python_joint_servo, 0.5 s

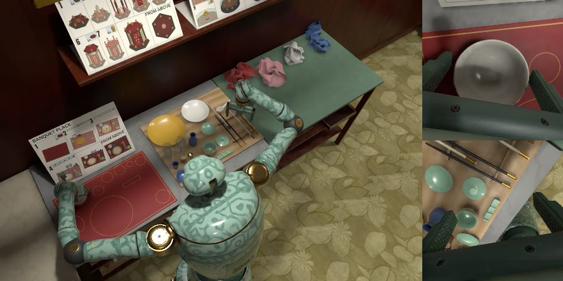R joints 124 79 -79 113 -139 153 -155, 419 -407 229, 1 0 -100, -78 -62 -1, 109. L joints 107 67 -98 87 112 -76 21, 605 426 45, 31 -11 -94, -34 -94 -1, 110. Torso joints 195. Base. Camera -295 358 1627, 41 -34 -84, -60 -80 3
right.servo_j([2.171, 1.375, -1.383, 1.968, -2.434, 2.679, -2.712])
right.gripper.move(0.109)
left.servo_j([1.874, 1.175, -1.718, 1.525, 1.955, -1.322, 0.374])
left.gripper.move(0.110)
torso.move(0.195)
base.move(0.000, 0.000, 0.000)

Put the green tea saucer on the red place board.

right.servo_j([2.067, 1.153, -1.452, 1.797, -2.288, 2.360, -2.474])
right.gripper.move(0.103)
left.servo_j([2.139, 1.186, -1.744, 1.579, 2.178, -1.675, 0.551])
